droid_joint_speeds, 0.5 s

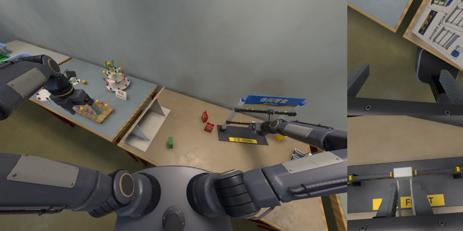R joints 74 34 33 102 -33 14 -22, 431 -528 154, 50 -5 -87, -10 -100 0, 23. L joints 18 3 -2 93 -19 78 -17, 371 411 402, 0 0 -100, 0 -100 0, 110. Torso joints 567. Base. Head 0 54. Camera 45 -1 830, 58 0 -81, 0 -100 0

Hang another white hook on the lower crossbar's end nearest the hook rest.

[0.00, 0.00, 0.00, 0.00, 0.00, 0.00, 0.00, 0.61, 0.00, 0.00, 0.00, 0.00, 0.00, 0.00, 0.00, 0.00, 0.000, 0.000, 0.000, 0.000, 0.00, 0.00]
